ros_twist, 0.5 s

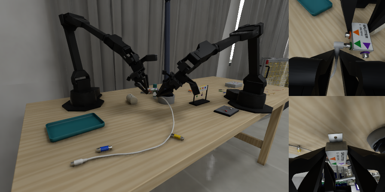R 179 -121 120, 4 50 -87, -99 15 5, 35. L 229 -71 113, -14 -63 -77, -99 15 6, 8. Camera 837 -145 294, -96 2 -29, 1 100 2

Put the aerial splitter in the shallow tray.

right_twist: {linear: {x: 0.004, y: -0.004, z: -0.001}, angular: {x: 0.00, y: 0.06, z: -0.09}}
right_gripper: {position: 0.031}
left_twist: {linear: {x: -0.004, y: -0.002, z: -0.001}, angular: {x: 0.00, y: 0.01, z: 0.02}}
left_gripper: {position: 0.003}
